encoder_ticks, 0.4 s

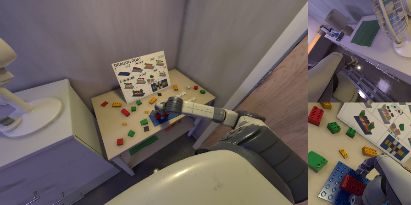R joints 11 58 -33 129 23 -75 57, 448 -266 38, 0 0 -100, 100 -8 0, 46, tips 14 16 124, 24 77 125, 6 78 125, -10 42 59, -21 39 53. L joints -4 143 56 115 124 -115 112, 323 242 522, -5 4 -100, -45 -89 -2, 96, tips 15 12 123, 21 -106 124, 4 -106 125, -13 -107 122, -28 -104 102. Torso joints 631. Base. Head -29 48. Camera 119 -39 601, 58 -33 -74, -49 -87 0
2177,2702,1678,3520,2315,1190,2694,46,14,16,124,24,77,125,6,78,125,-10,42,59,-21,39,53,2003,3678,2684,3354,3454,736,3319,96,15,12,123,21,-106,124,4,-106,125,-13,-107,122,-28,-104,102,631,0,0,2048,1715,2596

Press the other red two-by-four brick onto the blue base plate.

2298,2535,1629,3488,2226,962,2774,45,15,16,124,24,77,126,6,77,126,-10,41,64,-21,39,57,2003,3678,2684,3355,3455,736,3320,96,15,12,123,21,-106,124,4,-106,125,-13,-107,122,-28,-104,102,631,0,0,2048,1716,2596
